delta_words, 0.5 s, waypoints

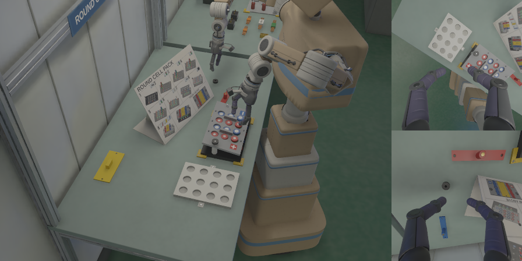R 104 1237 1706, -6 100 -4, -43 -6 -90, 40, tips 0 -29 146, 0 28 147. L 160 1035 1109, -24 97 -3, -36 -6 93, 43, tips 0 30 146, 0 -30 146. Base. Camera 1369, 0 71 71, 100 0 0

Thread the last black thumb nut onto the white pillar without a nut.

R right 7 down 84 away 32 tipaway 2 ccw 6 tipright 3 close 1t500499499i500500500 L right 0 close 1t500500499i500500500
